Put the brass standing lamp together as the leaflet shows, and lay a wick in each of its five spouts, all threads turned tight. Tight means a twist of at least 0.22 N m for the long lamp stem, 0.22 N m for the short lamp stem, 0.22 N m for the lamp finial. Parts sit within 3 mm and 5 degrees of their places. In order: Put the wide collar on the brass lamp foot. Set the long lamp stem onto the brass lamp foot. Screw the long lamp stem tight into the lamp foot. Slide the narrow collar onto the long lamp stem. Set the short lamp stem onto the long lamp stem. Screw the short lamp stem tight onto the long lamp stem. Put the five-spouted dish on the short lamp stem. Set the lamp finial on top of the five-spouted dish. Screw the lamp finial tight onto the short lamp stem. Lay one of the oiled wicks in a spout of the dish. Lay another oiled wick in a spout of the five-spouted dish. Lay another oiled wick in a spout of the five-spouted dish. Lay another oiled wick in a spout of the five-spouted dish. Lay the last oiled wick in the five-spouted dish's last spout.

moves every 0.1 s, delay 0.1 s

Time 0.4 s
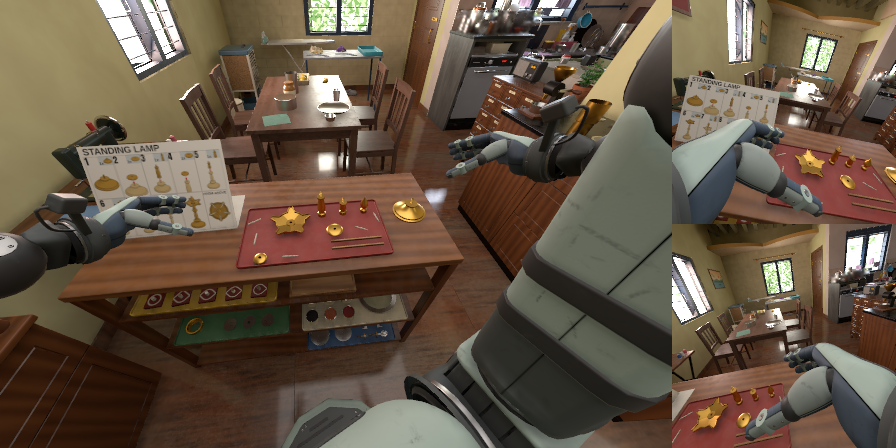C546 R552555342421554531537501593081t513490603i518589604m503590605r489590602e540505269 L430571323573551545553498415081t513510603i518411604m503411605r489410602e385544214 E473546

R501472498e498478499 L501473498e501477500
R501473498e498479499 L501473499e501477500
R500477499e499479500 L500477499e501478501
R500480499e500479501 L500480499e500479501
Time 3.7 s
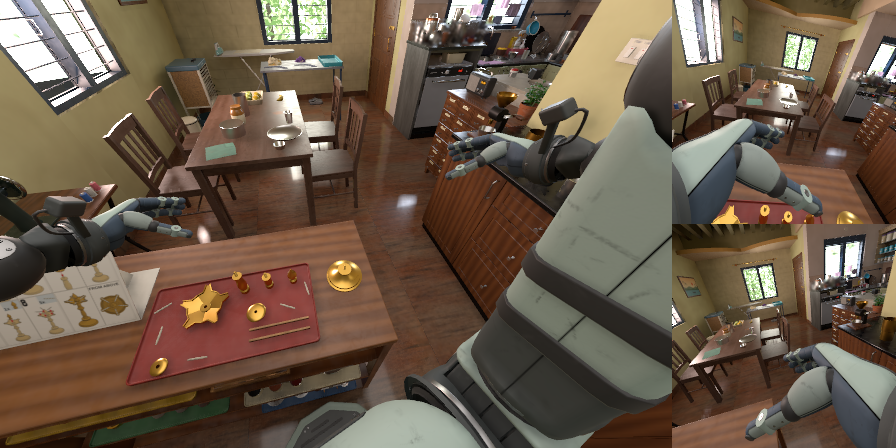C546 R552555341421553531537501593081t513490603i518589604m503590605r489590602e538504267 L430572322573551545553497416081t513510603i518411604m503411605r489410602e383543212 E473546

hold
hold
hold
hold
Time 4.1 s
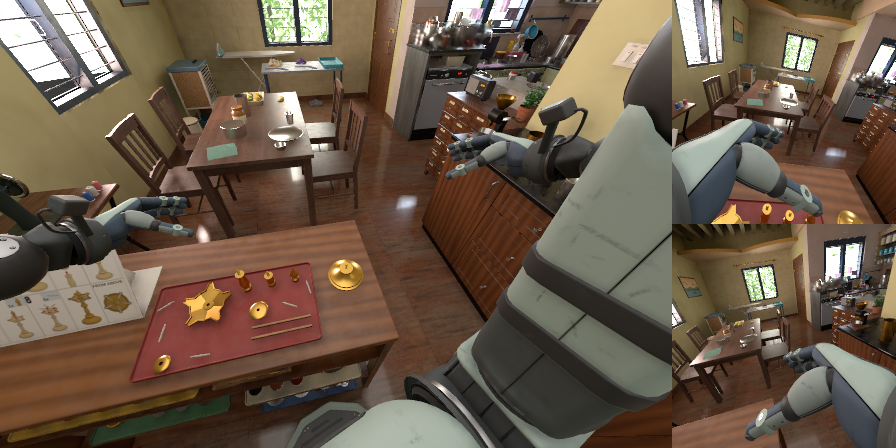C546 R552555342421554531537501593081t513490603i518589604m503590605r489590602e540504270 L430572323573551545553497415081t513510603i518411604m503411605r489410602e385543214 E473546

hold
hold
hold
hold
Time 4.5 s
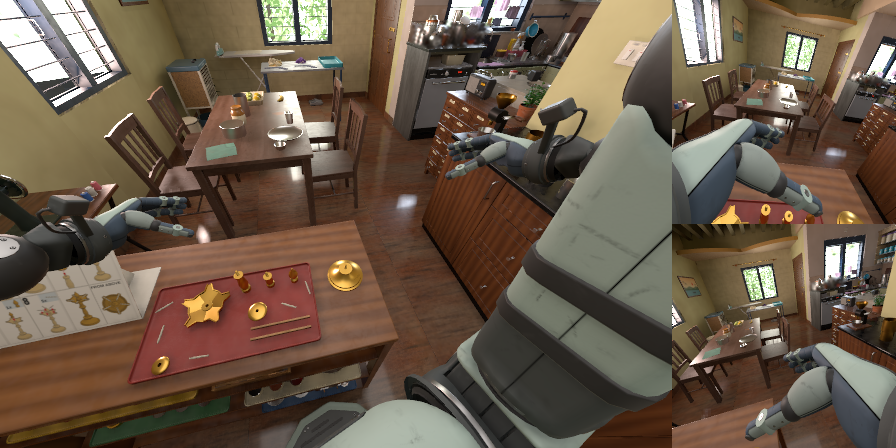C546 R552555342421554531537501593081t513490603i518589604m503590605r489590602e540504269 L430572323573551545553497415081t513510603i518411604m503411605r489410602e385543214 E473546

hold
R500501500
R499503502500499499500
R496507503499497497500
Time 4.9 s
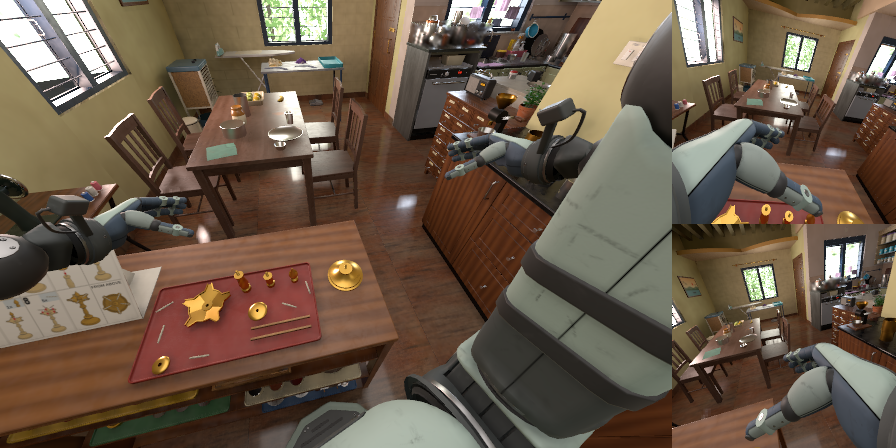C546 R552555342421554531537501593081t513490603i518589604m503590605r489590602e540504269 L430572323573551545553497415081t513510603i518411604m503411605r489410602e385543214 E473546

R494511505498496495500e499501506
R491515506498495494500e499501506
R488518508498494493500e499502508
R486522509498492491500e498503511
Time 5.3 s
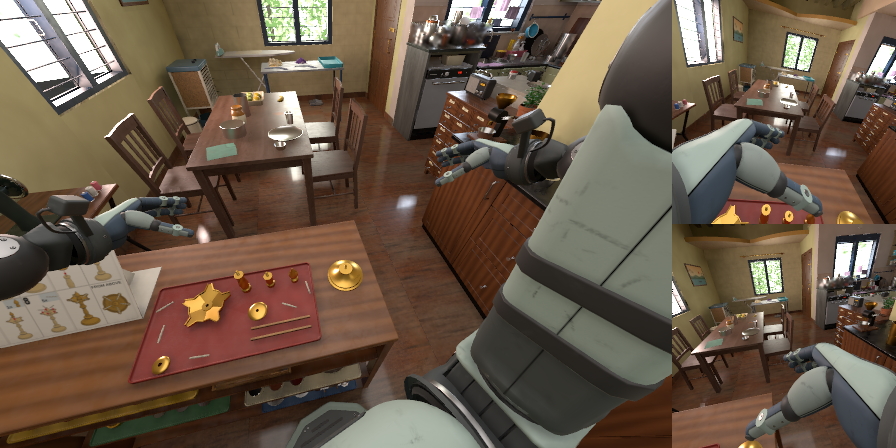C546 R548562345424561523530501595081t513490603i518589604m503590605r489590602e539505273 L430572323573551545553497415081t513510603i518411604m503411605r489410602e385543214 E473546

R483526509498490490500e497504513
R480530509498489489500e497504515
R477533509498487488500e496505516
R475537507498485487500e496506518
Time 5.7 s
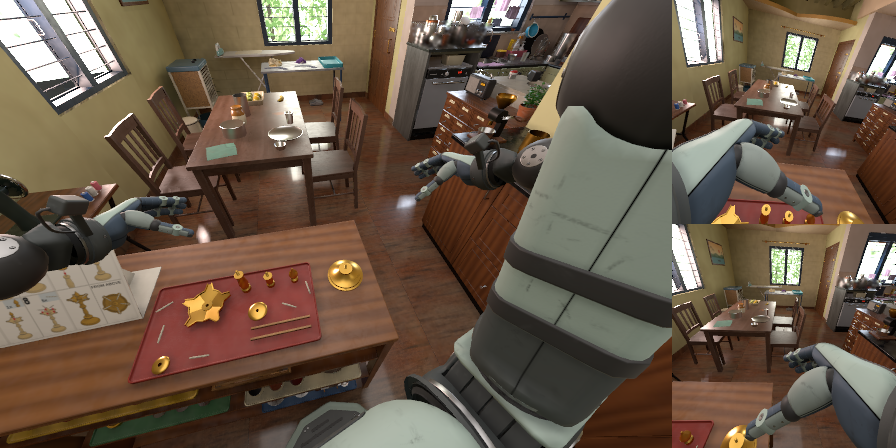C546 R540575348433573509514501599081t513490603i518589604m503590605r489590602e538506278 L430572323573551545553498415081t513510603i518411604m503411605r489410602e385543214 E473546

R472540505498483486500e495507518
R469542502498482485500e495507519
R467543500499480485500e494508519
R465544496500478486500e495510520
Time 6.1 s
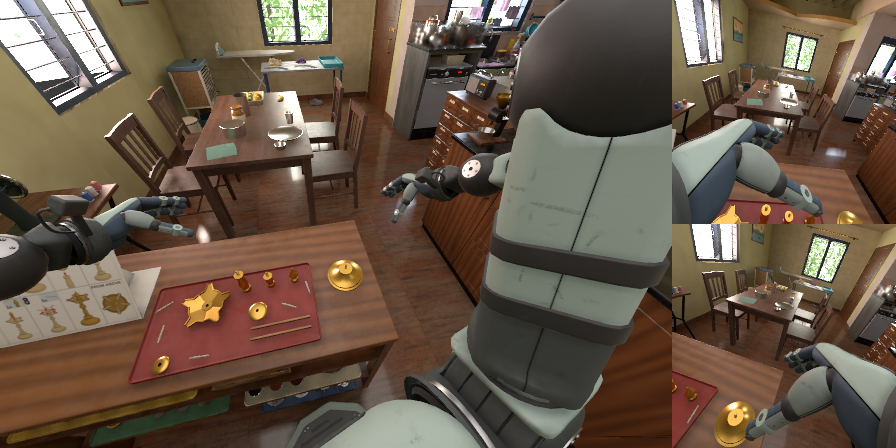C546 R527594349450586491487503599081t513490603i518589604m503590605r489590602e537509286 L430572323573551545553498415081t513510603i518411604m503411605r489410602e385543213 E473546

R463545492501476486500e494511521
R462545489502474487500e494512521
R461543485503473488500e494513520
R459541481504472489500e494513519
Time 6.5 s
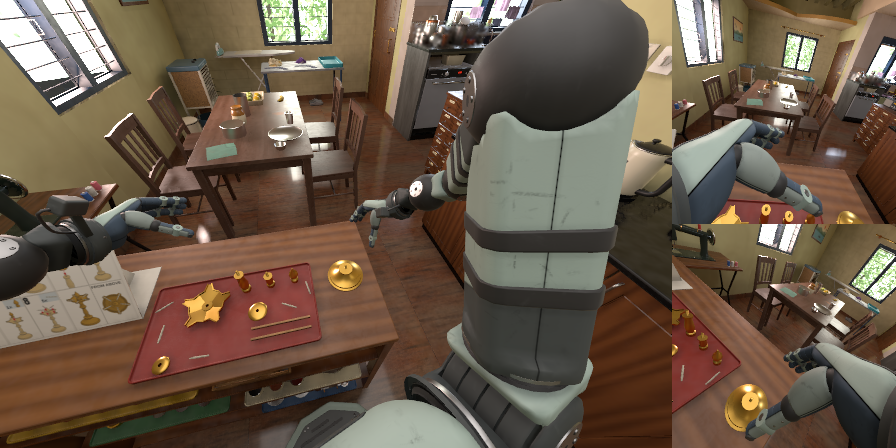C546 R512614344473594477452507587081t513490603i518589604m503590605r489590602e534514294 L430572323573551545553497415081t513510603i518411604m503411605r489410602e385543213 E473546

R457538477506471490500e493513519
R456535474507470492500e493514519
R457530472507469494500e494515518
R457526470508469495500e495515517
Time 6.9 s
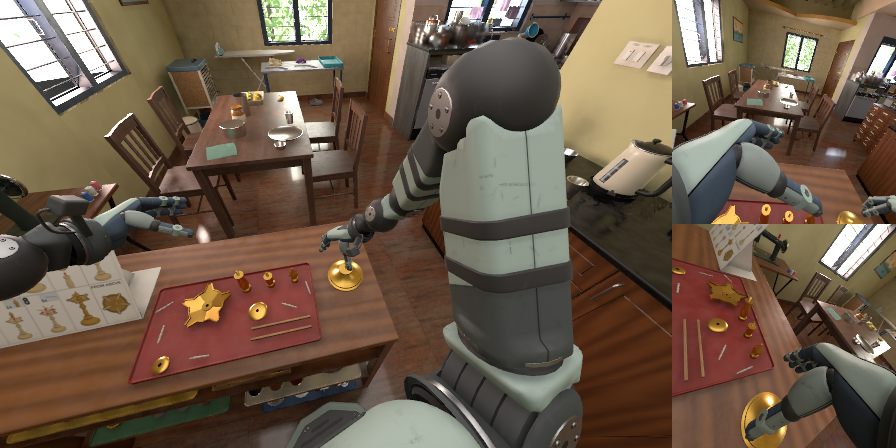C546 R494629334495598479420508559081t513490603i518589604m503590605r489590602e532520302 L430572323573551545553497415081t513510603i518411604m503411605r489410602e385543213 E473546

R456521468509469497500e495515516
R456515467510470499500e495515516
R457510467511471500500e496515515
R458505468512471502500e497516515
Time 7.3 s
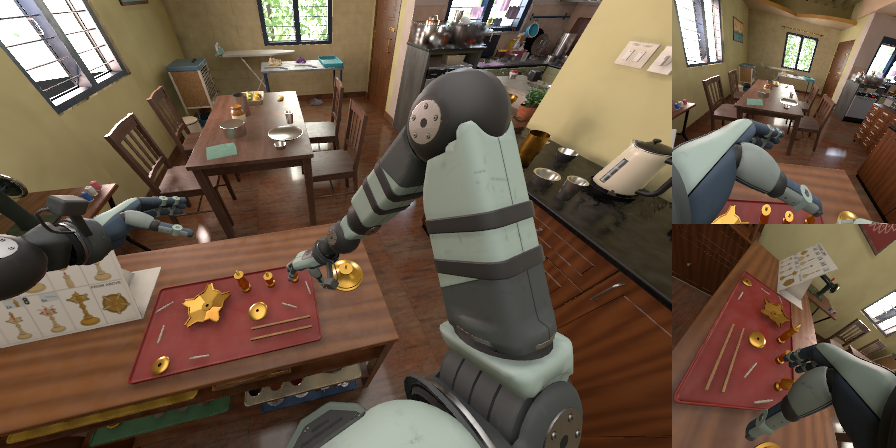C546 R476637321504600493402505519081t513490603i518589604m503590605r489590602e530526308 L430572323573551545553498415081t513510603i518411604m503411605r489410602e385543213 E473546

R460500469512471503500e497517514
R462496474513473504500e498517515
R463494479513473504500e499520516
R466492485512474504500e500523517
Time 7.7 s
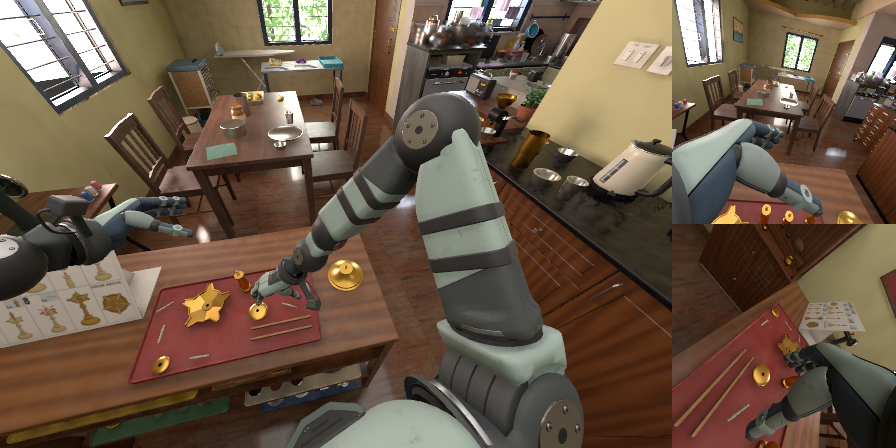C546 R459636310498599512402501479081t513490603i518589604m503590605r489590602e529533314 L430572323573551545553498415081t513510603i518411604m503411605r489410602e385543213 E473546

R469491491511476504500e501525517
R472490497510479505500e502526517
R476489502509481504500e503527516
R480489506508483504500e504527515
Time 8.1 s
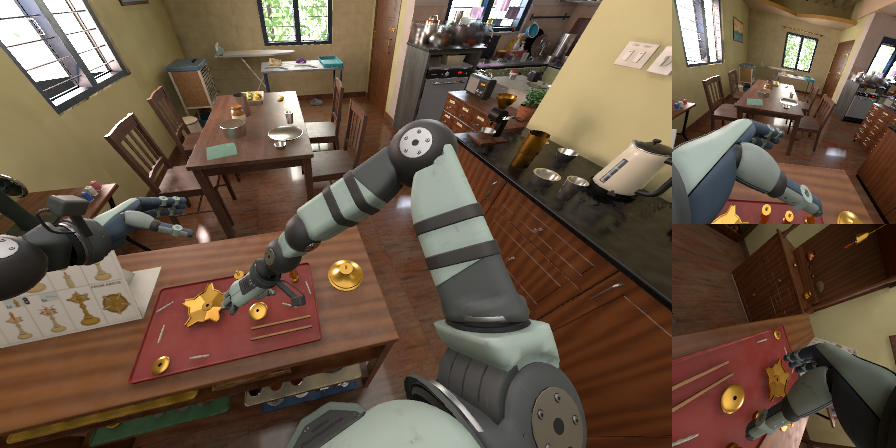C546 R446632309486596524414500449081t513490603i518589604m503590605r489590602e530543321 L430572323573551545553497415081t513510603i518411604m503411605r489410602e385543213 E473546

R484489509507485504500e504526513
R488490511506487503500e504524511
R492491512504489503500e504523509
R495492512503491503500e505521508
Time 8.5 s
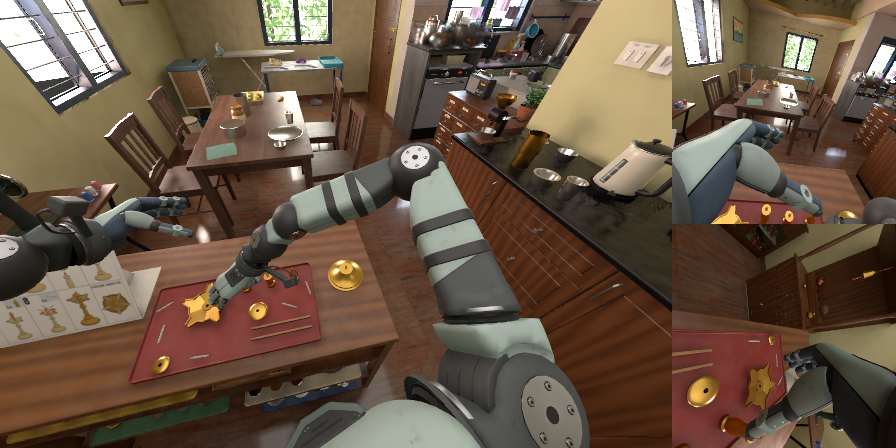C546 R440628313477593528425501434081t513490603i518589604m503590605r489590602e532551325 L430572323573551545553497415081t513510603i518411604m503411605r489410602e385543213 E473546

R497493512502493503500e504518506
R499494510502494502500e503515505
R500496508502495502500e503513504
R501497506501496501500e502510503
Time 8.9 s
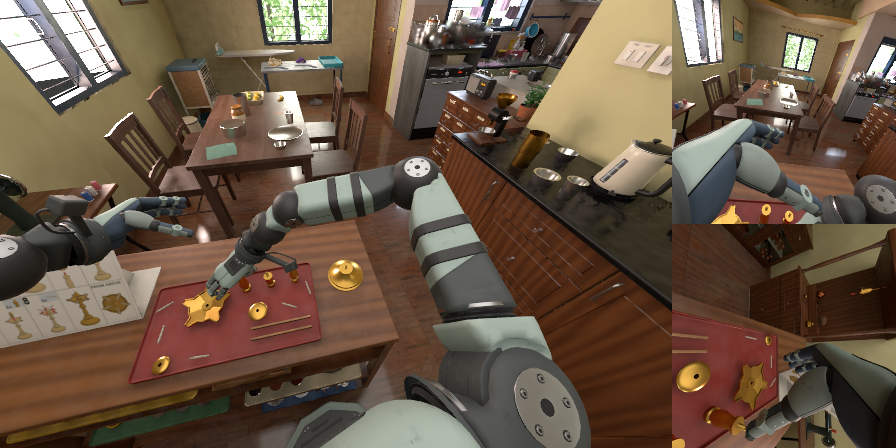C546 R438626318470591528432501427081t513490603i518589604m503590605r489590602e534559327 L430572323573551545553498415081t513510603i518411604m503411605r489410602e385543213 E473546

R501498504500498501500e500506501
R501498503500499501500e501504501
hold
hold
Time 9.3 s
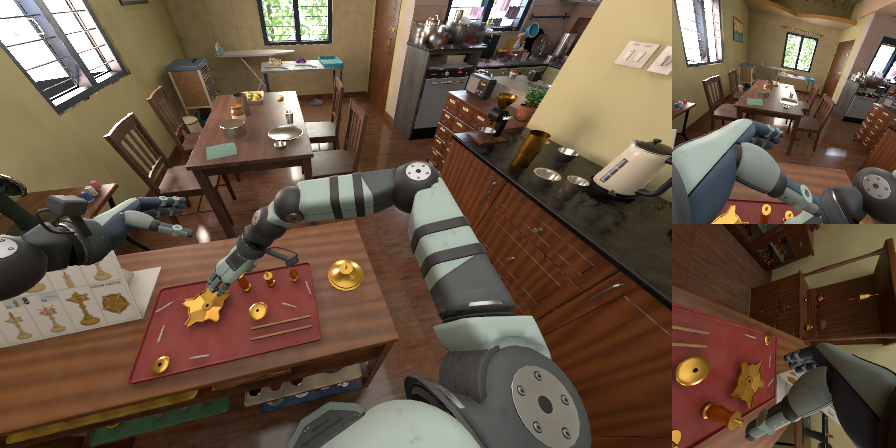C546 R438625320468591528434500424081t513490603i518589604m503590605r489590602e535561328 L430572323573551545553497415081t513510603i518411604m503411605r489410602e385543213 E473546

R501499499
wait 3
R502499498
R503499498
hold
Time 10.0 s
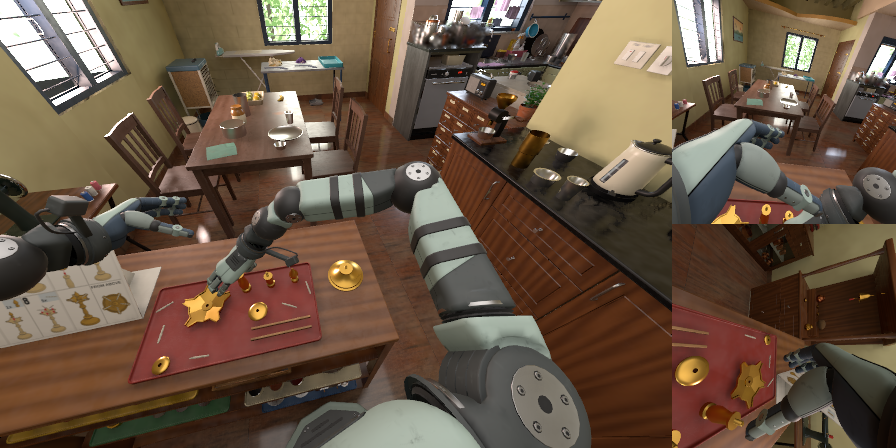C546 R438625319468591528434500424081t513490603i518589604m503590605r489590602e535561328 L430572323573551545553497415081t513510603i518411604m503411605r489410602e385543213 E473546

hold
hold
R502511500 L502512497499503506500t500497501i500503501m500503500r500504500
R502526501 L503526493497507513500t500494501i500507501m500507500r500507500
R503542501 L503541490496511521500t500490501i500510501m500510500r500510500
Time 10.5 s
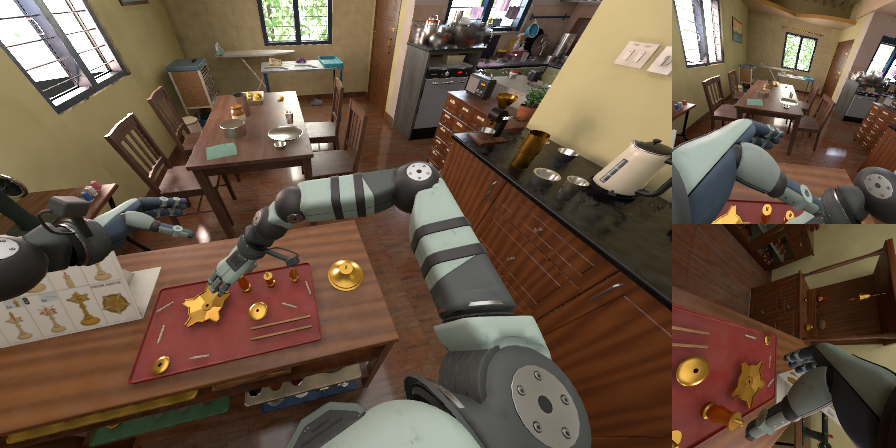C546 R438626320468591528434500425081t513490603i518589604m503590605r489590602e535562329 L430574322572553544552499415081t513510603i518412604m503411605r489411602e385543213 E473546

R504552502501501500500 L502551488496514526500t500489500i500510500m500511500r500510500
R505555502e496534503 L502557486497516529500t500489500i500510500m500511500r500511500
R505552501e495535501 L503560484499516530500t500497500i500501500m500501500r500506500
R503541499500500500500 L503561483502516530500t500488500i500507500m500504500r500504500
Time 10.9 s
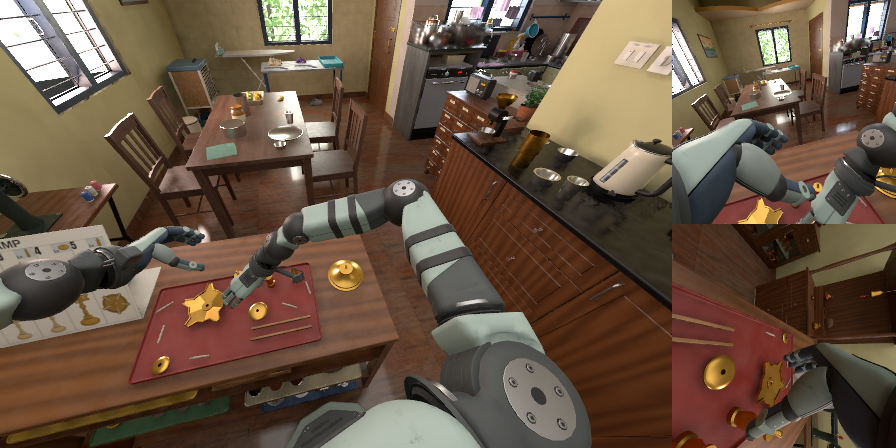C546 R439649320468591528434500425081t513490603i518589604m503590605r489590602e533577330 L430598317552581526530511405058t513496605i518426606m503425605r490425602e385544218 E473546

R502528499 L504560483504516530500t500497500i500502500
R501515499 L503558484506515528500t500495500m500502500
L503554485507514526500t500503500m500502500e492529516
L502545487507512521500e491532510
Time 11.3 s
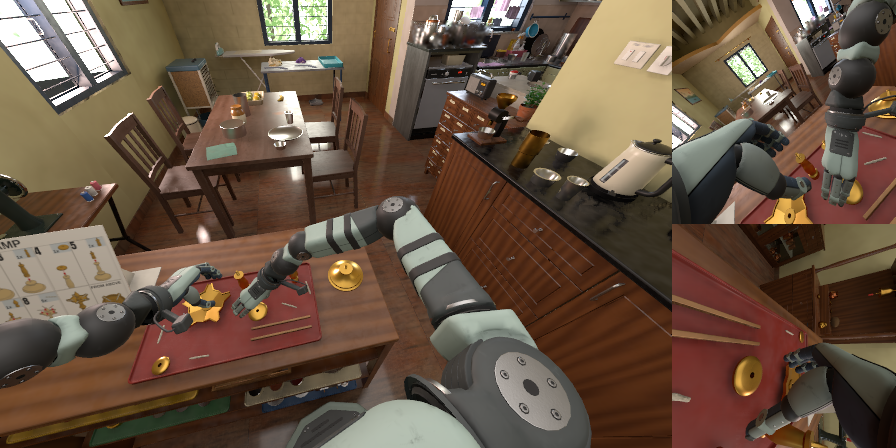C546 R439660320468591528434500425081t513490603i518589604m503590605r489590602e532582329 L430624310520595525501525403050t513491605i518428606m503427605r490427602e383552225 E473546

L502538488507510516500
L503534489508510515500
L503533489509510515500
L502531491508508514500
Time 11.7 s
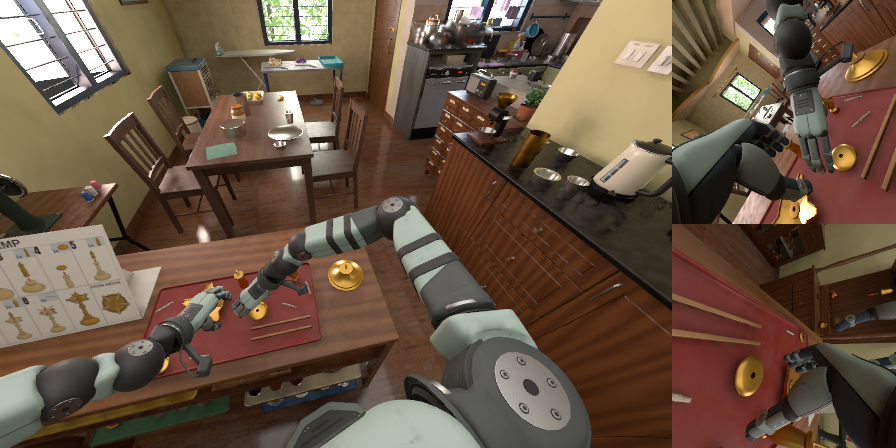C546 R439660320468591528434500425081t513490603i518589604m503590605r489590602e532581329 L430641306500594534480533408052t513493605i518428606m503428605r490428602e380566226 E473546

L501525493506506511500
L501515495504504507500
Li501501500
Li502503500
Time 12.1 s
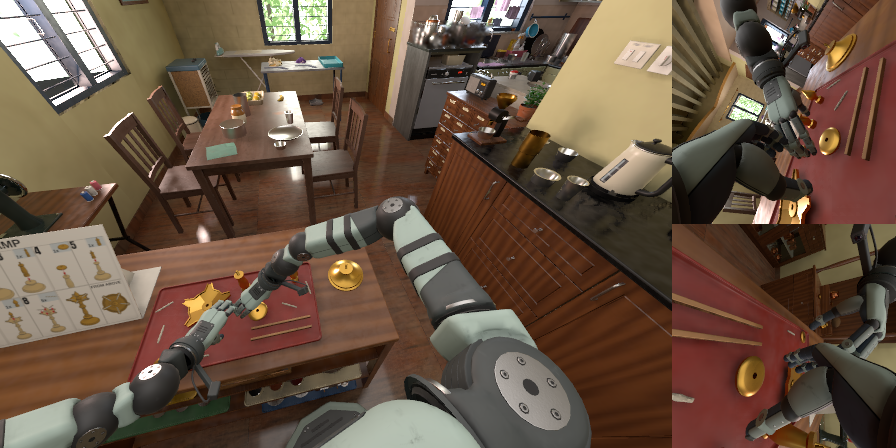C546 R440660320469591528434501425081t513490603i518589604m505589606r489590602e532582329 L430649304490590542469537412054t513493605i516426605m503428605r490428602e379574226 E473546

Li502504500
Li502504500
Ri499500500m499495500r500499500 Li502505500
Ri498500500m499476496r500483501
Ri496500500m499456479r501456489 Li502505500
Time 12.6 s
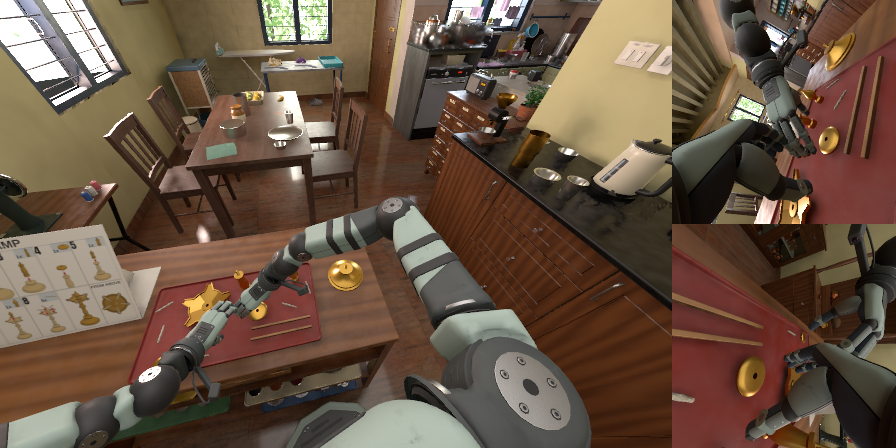C546 R440660320469591529434501425081t513490603i518589604m505587606r489590602e532581329 L429649304490590542469537412053t513493605i517426605m503428605r490428602e379574227 E473546

Ri496500500m500459464r502447464 Li502503500
Rm502474463r502465455 Li500499500
Rr501488466 Li499498500
Li499497500
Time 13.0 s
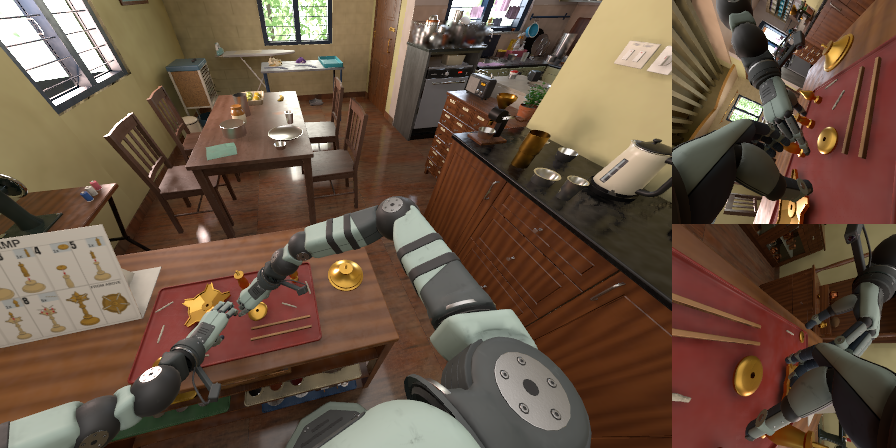C546 R439660320468591528434500425062t513490603i513588604m505539572r491534571e532581329 L430650304491591541469537412051t513493605i519431605m503428605r490428602e379574227 E473546

Rm500499497r500500495
R501501499t500501501i500498501
R501508497t500505501i500495501m500500499
R500516494
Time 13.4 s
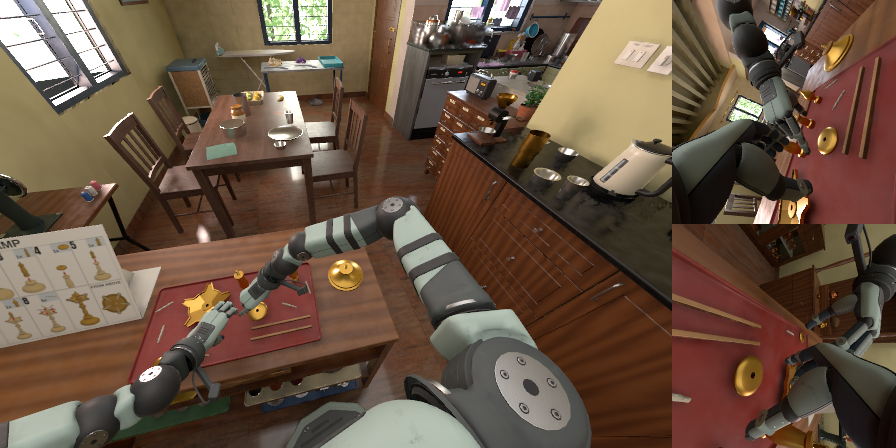C546 R439660320468591528434500425059t513490603i513587605m505536563r491534555e531582329 L430650304491591541469537412052t513493605i518428605m503428605r490428602e379574227 E473546

R500519494t500505501i500495500
R500519496
R501518498
R501516499t500501500
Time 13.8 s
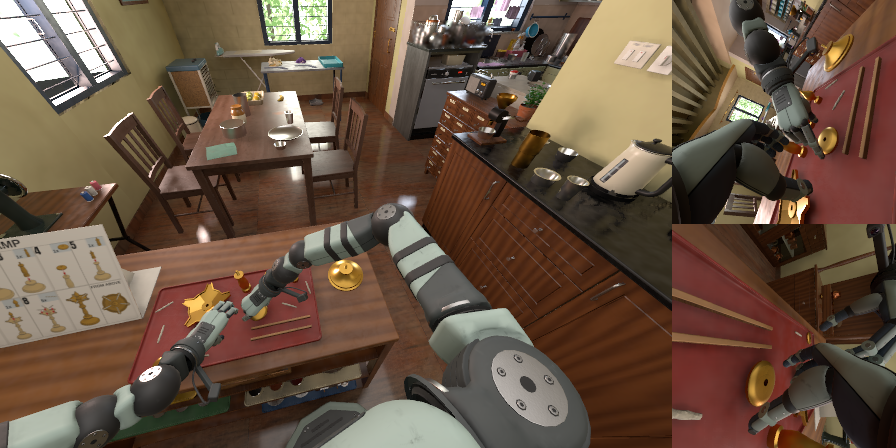C546 R439667319468591528434500425051t513495604i513580605m505536562r491534555e530586329 L430650304491591541469537412052t513493605i518428605m503428605r490428602e379574227 E473546

R501509499t500502500
Rt500500501i500498500
R502501499t500504501i500493501m500500499r500500499
Rt500509502i501486501m500500497r500500497
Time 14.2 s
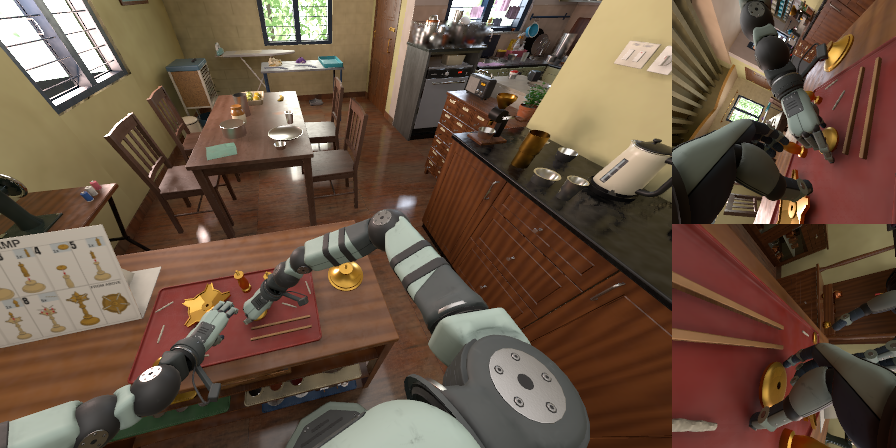C546 R439672318468591528434500425049t513497605i513580605m505536562r491534555e529589328 L430649304491591541469537412052t513493605i518428605m503428605r490428602e379574227 E473546

Rt500511502i501484501
Rt500509501m500500497
Rt500507500i501490500m500500497r500500498
R502499501t500507499i501491499r500500498
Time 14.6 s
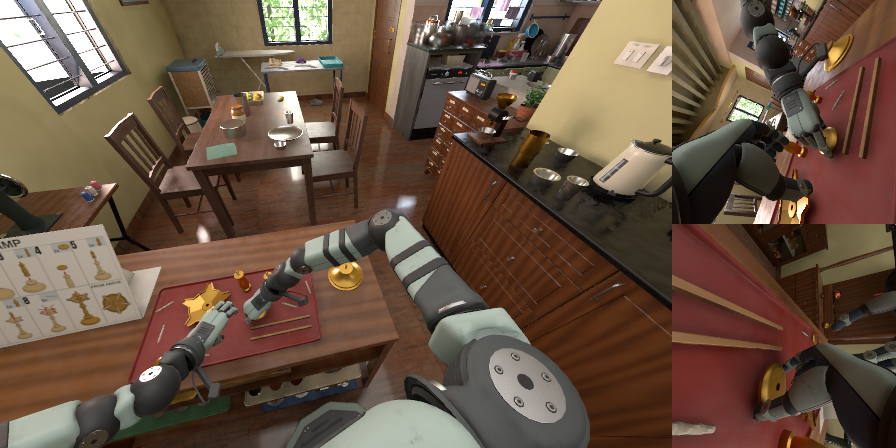C546 R439671318468590528434499425036t513505607i512570606m505536559r491534552e529589328 L430650304491591541469537412052t513493605i518428605m503428605r490428602e379574227 E473546

R502495501t501506499m500500497r500500498
R501489500t501507499i502490499r500500498e502496501
R500483499t500510499i501490499m500500497r500501498e504493501
R501480499t500512499i501490499r500501498
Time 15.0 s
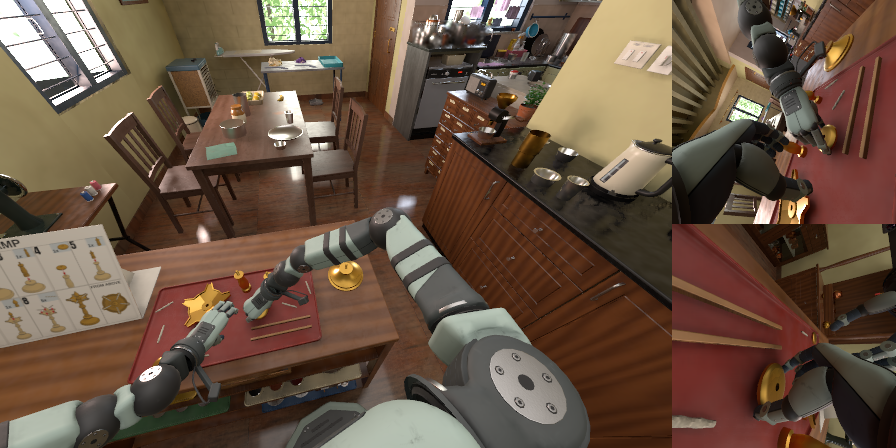C546 R439669318468591528434500425035t514505606i513568606m505536556r491534550e530587328 L430650304491591541469537412052t513493605i518428605m503428605r490428602e379574227 E473546

R501479499i500489499r500501498
R501483499t499512499i500488498m500501499
R501490499
hold
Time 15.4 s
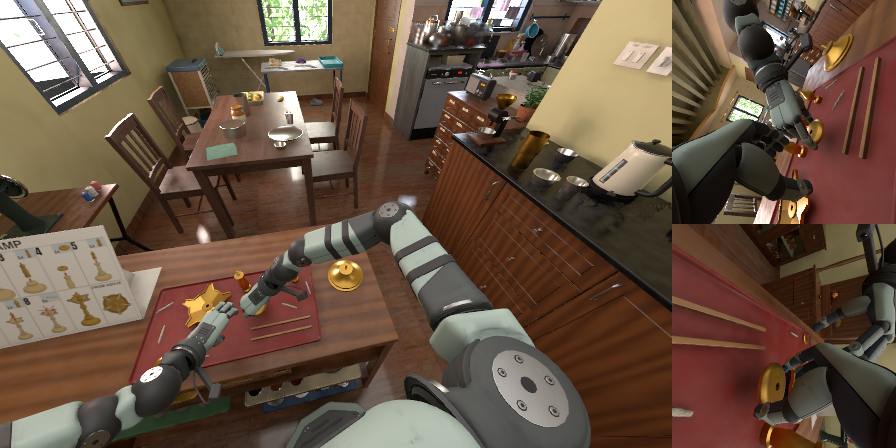C546 R439663318468591528434500425034t513506605i512568605m505537553r491535548e531584329 L430650304491591541469537412052t513493605i518428605m503428605r490428602e379575227 E473546

Rm500501499r500501499
hold
R503493500500501500500
R506483501
R518479507500504500500
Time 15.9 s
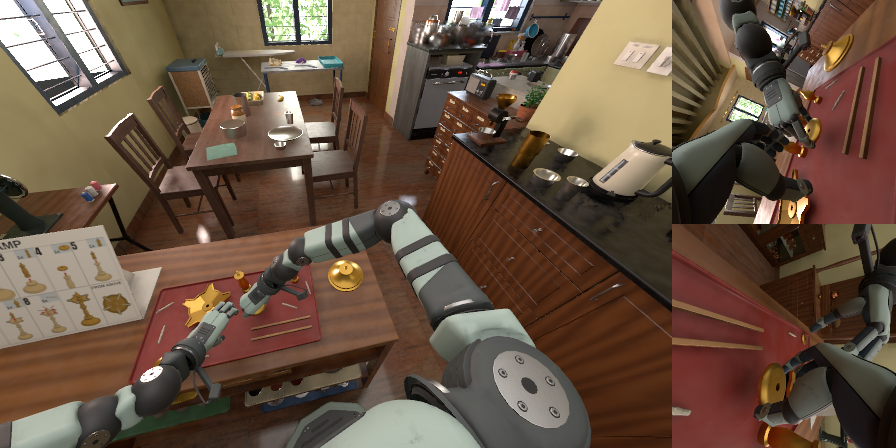C546 R440661319469591528433500426035t513505605i512567605m505538552r491536547e532581329 L430650304491591541469537412052t513493605i518428605m503428605r490428602e379575227 E473546

R536484515500508500500e537491505
R549489521500511500500e550495503
R555489524500511500500e554493500
R556489525500512500500e555491495
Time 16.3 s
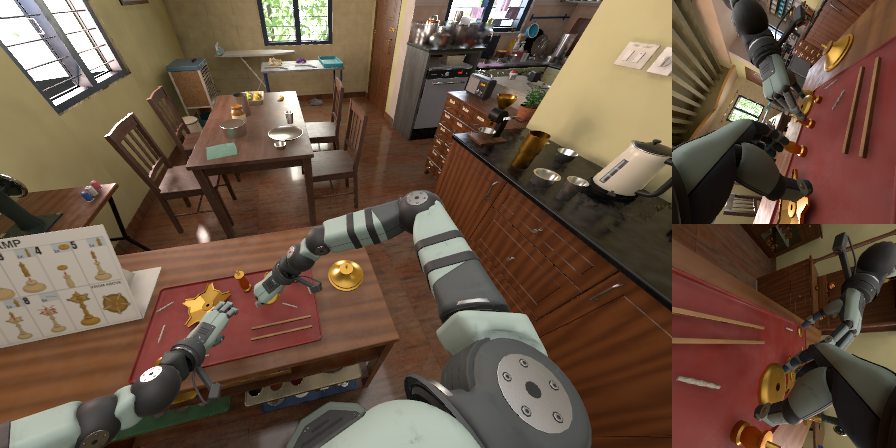C546 R452655324472591531426500433035t513506605i512567605m505538552r491536547e546578331 L430650304491591541469537412052t513493605i518428605m503428605r490428602e379574227 E473546

R555490524499512500500e553495490
R554490524499512500500
R554489524500512499500
R555489524500512499500
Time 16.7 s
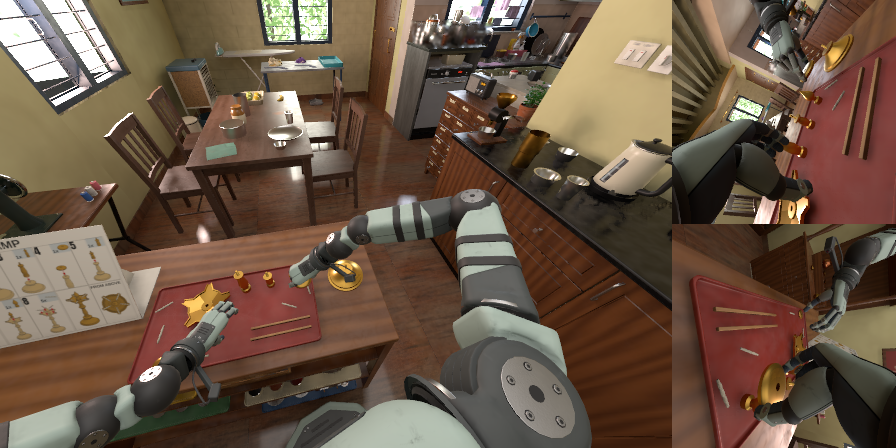C546 R478650337479591536414500449035t513506605i512567605m505538552r491536547e574574324 L430650304491591541469537412052t513493605i518428605m503428605r490428602e379574227 E473546

R555489524500512500500
R552492522500511500500
R545495520500510500500
R533503515500508499500
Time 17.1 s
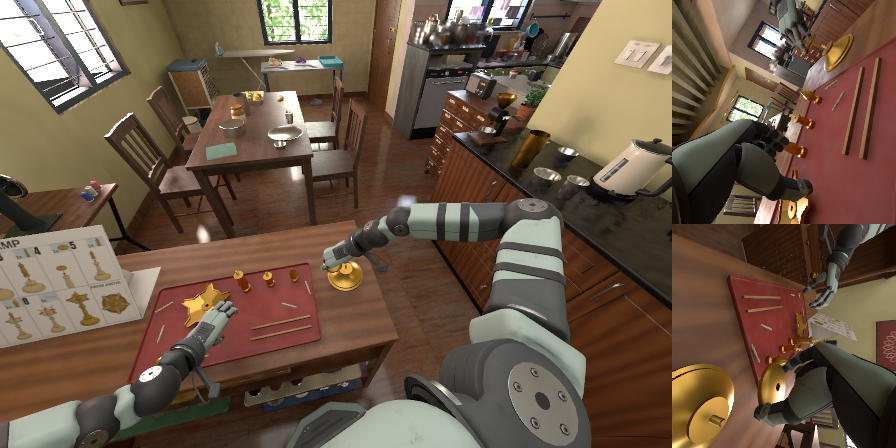C546 R500647348485591539407500464035t513505605i512567605m505538552r491536547e590574314 L429650304491591541469537412052t513493605i518428605m503428605r490428602e378574227 E473546

R516512507
R505514501
R500508499
hold
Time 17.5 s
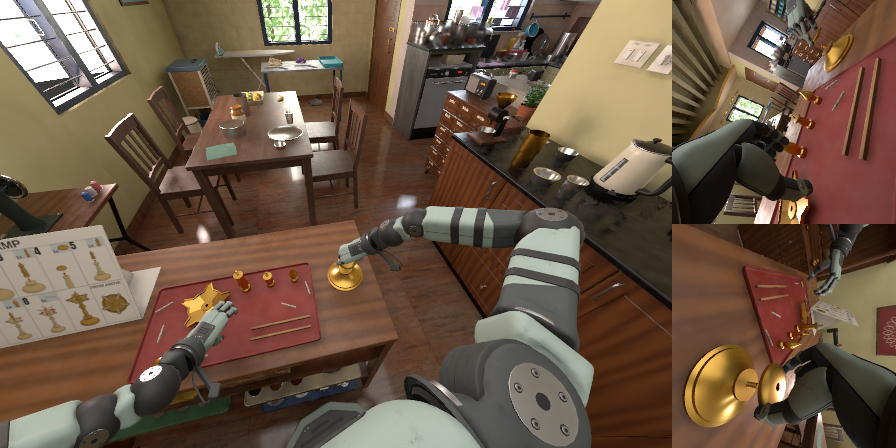C546 R507651351488591539405501469035t513505605i512567605m505538552r491536547e592575313 L430650304491591541469537412052t513493605i518428605m503428605r490428602e378574227 E473546

hold
hold
hold
hold
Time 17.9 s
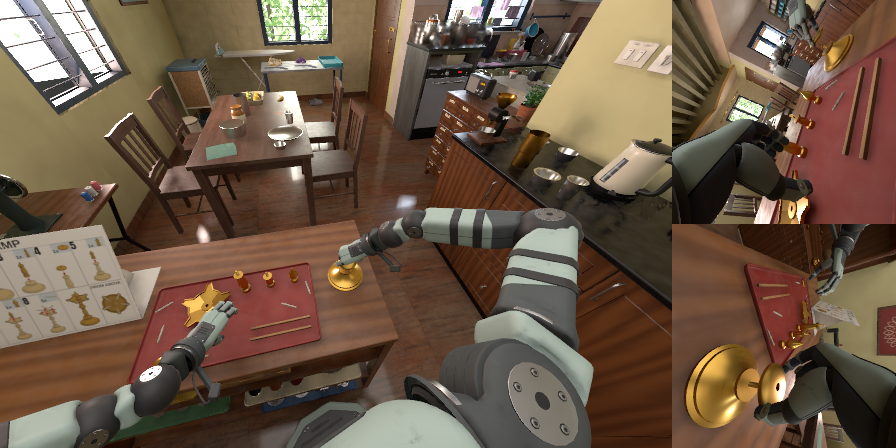C546 R507651351488591540405501469035t513505605i512567605m505538552r491536547e592575313 L430650304490591541469537412052t513493605i518428605m503428605r490428602e378574227 E473546

R498498499
hold
hold
hold
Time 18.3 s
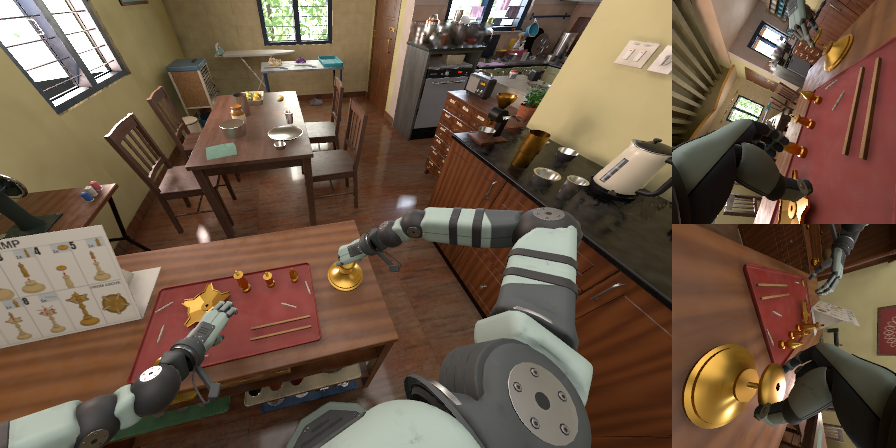C546 R507651351488591540405501469035t513505605i512567605m505538552r491536547e592575314 L430650304491591541469537412052t513493605i518428605m503428605r490428602e379574227 E473546

R500503499
R500506501
R499508502499500501500
R499507501
R500504500500500500500e497505502
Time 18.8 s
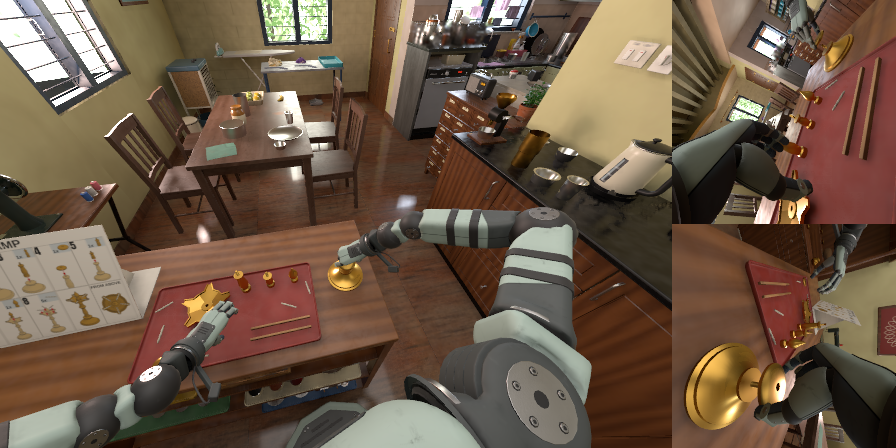C546 R506654352487591539405500469035t513505605i512567605m505538552r491536547e590576315 L430650304491591541469537412052t513493605i518428605m503428605r490428602e378574227 E473546

hold
hold
hold
R499500499
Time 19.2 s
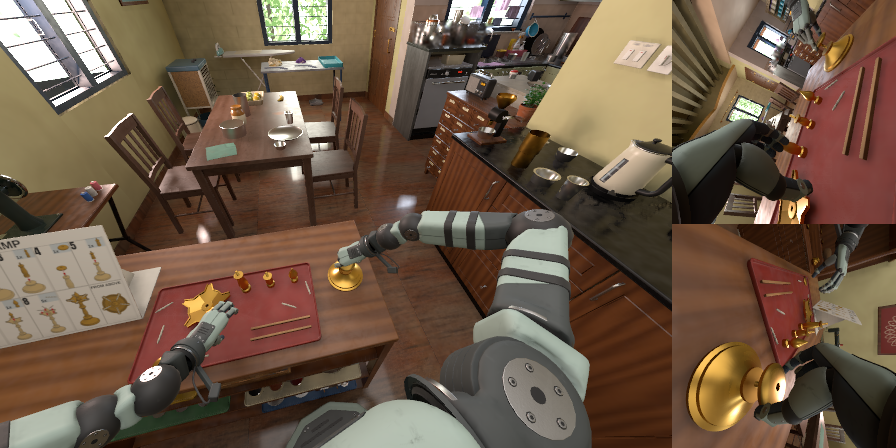C546 R506655352487591539405500469035t513505605i512567605m505538552r491536547e590577315 L430650304490591541469537412052t513493605i518428605m503428605r490428602e378574227 E473546

R499502500
R499504500
R500505499
R500506498
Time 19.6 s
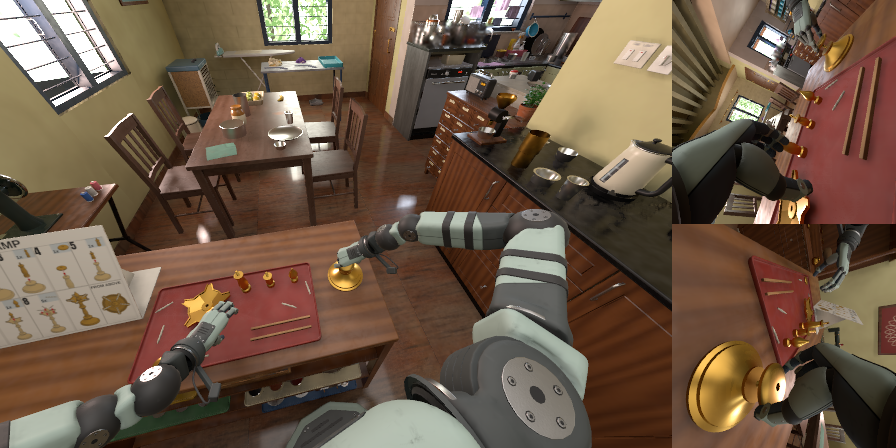C546 R506657353487591539405500469035t513505605i512567605m505538552r491536547e590578315 L430650304491591541469537412052t513493605i518428605m503428605r490428602e379574227 E473546

R501507498
R500508499
R500508499t499510500i501491499
R500505499t500503500i501497500
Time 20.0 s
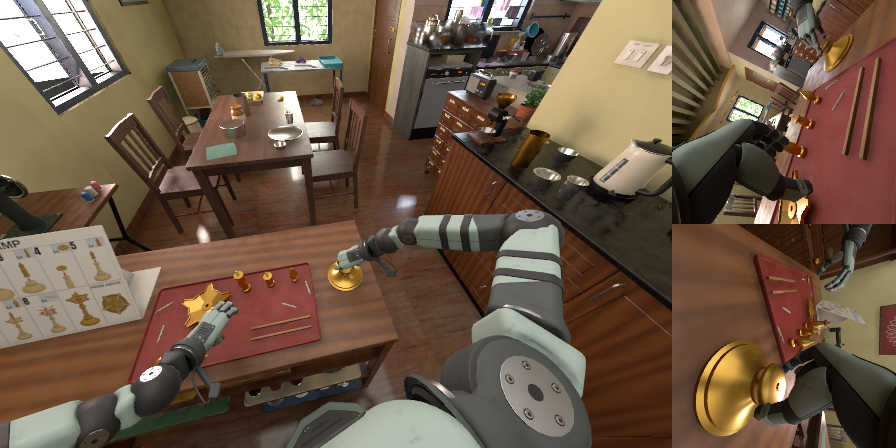C546 R506661353487591539405500469035t513505605i512567605m505538552r491536547e589579316 L430650304491591541469537412052t513493605i518428605m503428605r490428602e378574227 E473546

Rt500499500i500501500
hold
Rt500499500i500501500
Ri500501500
Rt500497500i500503500
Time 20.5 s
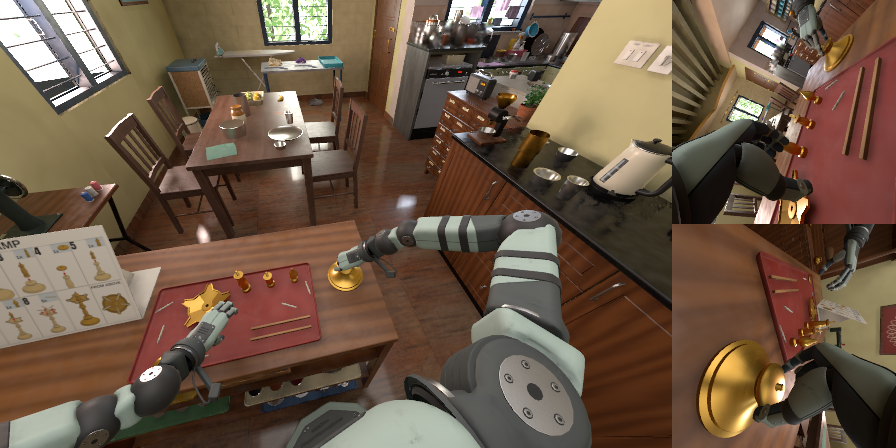C546 R506661353487591539405500469038t513503605i512569605m505538552r491536547e588579316 L430650304491591541469537412052t513493605i518428605m503428605r490428602e378574227 E473546

Rt500493500i500508500m500499503r500499502
Rt500492500i500511500m500500505r500499504
Rt500495500i500508500m500500505r500500505
Rt499500500m500500505r500499505
Rm500499504r500499504
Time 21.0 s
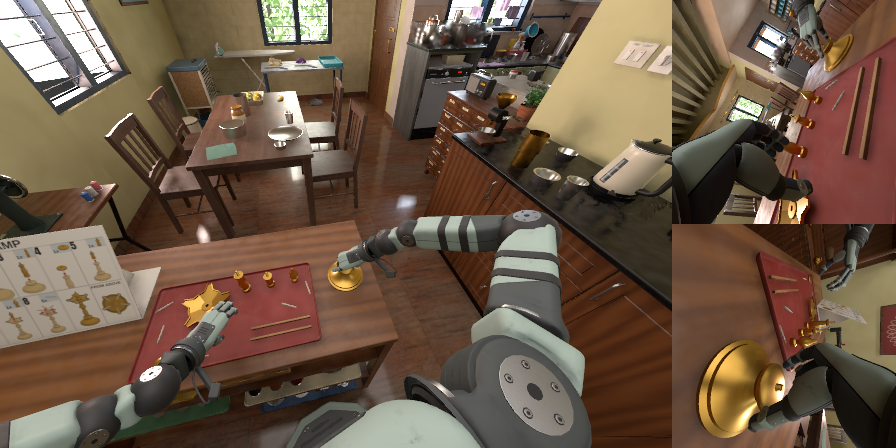C546 R506661353487591539405500469051t513495605i512580605m505538557r491535551e588579316 L430650304491591541469537412052t513493605i518428605m503428605r490428602e379574227 E473546

Rt500503500m500499504r500499503
Rr500499502
hold
Rr500500501
hold
R500497499
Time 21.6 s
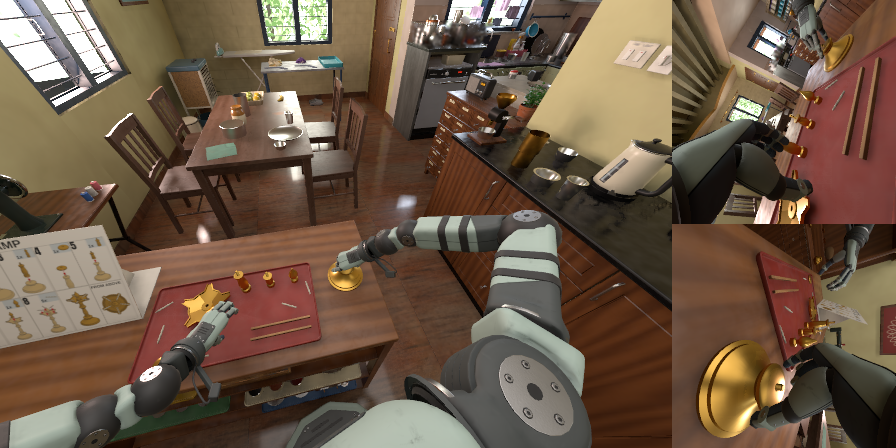C546 R506661353487591539405500469048t513499605i512580605m505537562r491534555e588579316 L430650304491591541469537412052t513493605i518428605m503428605r490428602e379574227 E473546

R500487498
R497476498t499497499i500503500
R487471497500497500500t500493499i501506499
R474470495500494500500t500491498i501508498
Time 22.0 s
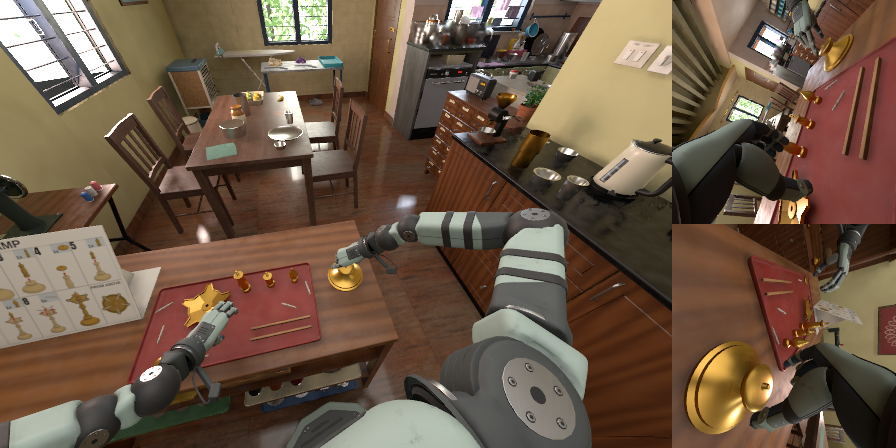C546 R504653352486591539406500467052t512496604i512584605m505537562r491534556e589576316 L429650304490591541469537412052t513493605i518428605m503428605r490428602e378574227 E473546

R459471494500492500500
R448473493500490500500t500497499e464489521
R442477493501489500500i500501500e456491522
R440481492501489500500
